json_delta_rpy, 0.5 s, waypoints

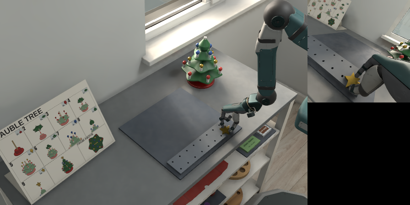R 398 209 35, -2 31 -95, 100 8 0, 16, tips 16 19 124, 17 56 125, 7 44 69. Camera -146 1190 1195, 52 -52 -68, -71 -71 0

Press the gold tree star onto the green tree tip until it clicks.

{"arm": {"position": {"x": -0.3, "y": 1.3, "z": 0.4}, "rotation": {"roll": -8.2, "pitch": -0.7, "yaw": 10.4}, "grip": 0.01, "thumb": {"thumb_x": 0.0, "thumb_y": 5.3, "thumb_z": -0.7}, "index": {"index_x": 0.3, "index_y": -3.2, "index_z": -1.1}, "middle": {"middle_x": 0.0, "middle_y": 0.0, "middle_z": 0.2}}}
